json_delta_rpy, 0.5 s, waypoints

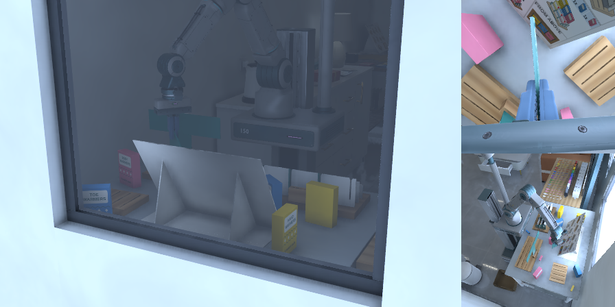R 533 -139 1021, 0 0 -100, 78 -63 0, 3. Base. Camera 2051 885 1507, -84 -45 -29, -47 88 -1

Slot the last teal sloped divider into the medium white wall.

{"arm": {"position": {"x": -54.2, "y": 137.4, "z": -5.8}, "rotation": {"roll": 0.3, "pitch": -0.2, "yaw": 38.2}, "grip": 0.00}}
